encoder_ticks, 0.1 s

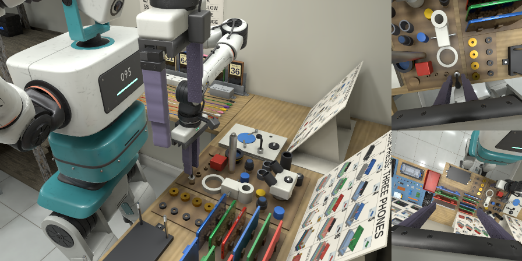R joints 157 35 -125 88 -39 103 -137, 383 -217 1256, 0 0 -100, 0 100 0, 128. L joints 96 28 -109 132 84 -75 -88, 281 86 875, 0 0 -100, -21 -98 0, 28. Torso joints 366. Base. Camera 551 -603 1503, -29 78 -55, 94 33 -2
3836,2442,631,3054,1600,3224,487,128,3143,2370,813,3551,3001,1197,1045,28,366,0,0,2048

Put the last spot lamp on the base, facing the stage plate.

3836,2442,631,3054,1600,3224,487,128,3100,2361,774,3535,2933,1219,1055,28,366,0,0,2048
